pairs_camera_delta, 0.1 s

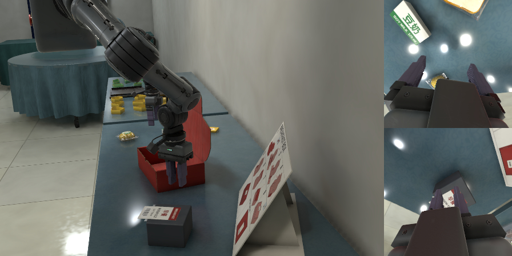R -44 158 1336, 6 95 31, 84 12 -52, 26. L -181 -39 2131, 5 95 30, -20 30 -93, 94. Base. Camera 1479, -4 -95 -30

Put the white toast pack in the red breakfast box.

R: position x=+1 y=+0 z=+1 | L: position x=+1 y=+0 z=+0 rotation rx=+0.1 ry=-0.1 rz=-0.1 | base forward=+0 left=+0 turn_left=-0.1
